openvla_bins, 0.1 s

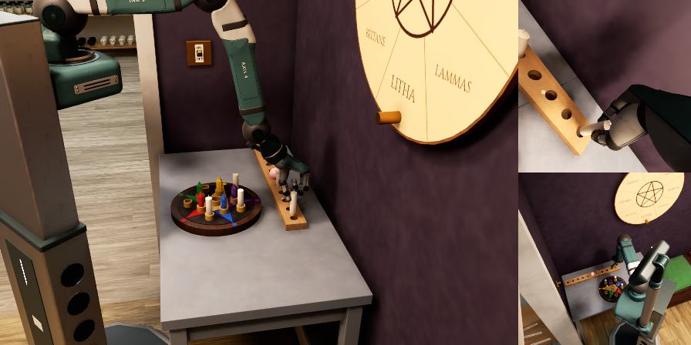R 99 69 1362, 1 95 32, 96 -10 28, 5, tips 15 31 124, 17 58 125, 7 43 68. Base. Camera 782, 1 -89 -46

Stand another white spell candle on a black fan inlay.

118 112 125 128 126 126 0 128 128 128 128 128 128 128 128 127 128 128 128
